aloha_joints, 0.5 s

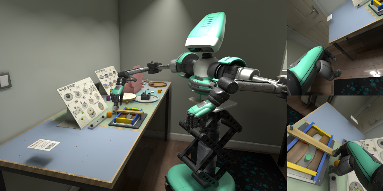R joints 81 59 -77 89 95 -53 -22, 585 -246 89, 1 0 -100, 68 73 1, 19, tips 15 22 125, 15 70 125, 7 44 74, -10 40 66, -22 39 59. L joints 113 101 -100 113 96 -60 -9, 446 414 175, 0 -2 -100, -94 34 0, 19, tips 15 -23 124, 15 -71 126, 6 -43 74, -10 -40 66, -21 -39 59. Torso joints 242. Base. Camera 928 1006 546, -37 -88 -29, -92 39 0
[1.975, 1.764, -1.738, 1.966, 1.681, -1.041, -0.160, 0.20, 0.015, -0.023, 0.124, 0.015, -0.071, 0.126, 0.006, -0.043, 0.074, -0.010, -0.040, 0.066, -0.021, -0.039, 0.059, 1.416, 1.031, -1.345, 1.551, 1.650, -0.931, -0.392, 0.20, 0.015, 0.022, 0.125, 0.015, 0.070, 0.125, 0.007, 0.044, 0.074, -0.010, 0.040, 0.066, -0.022, 0.039, 0.059, 0.242, 0.000, 0.000, 0.000]

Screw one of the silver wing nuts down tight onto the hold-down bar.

[1.975, 1.764, -1.738, 1.964, 1.682, -1.040, -0.161, 0.20, 0.015, -0.023, 0.124, 0.015, -0.070, 0.126, 0.006, -0.043, 0.074, -0.010, -0.040, 0.065, -0.021, -0.039, 0.059, 1.414, 1.036, -1.349, 1.591, 1.628, -0.927, -0.355, 0.19, 0.016, 0.022, 0.125, 0.016, 0.068, 0.125, 0.007, 0.044, 0.074, -0.010, 0.040, 0.066, -0.021, 0.040, 0.059, 0.242, 0.000, 0.000, 0.000]
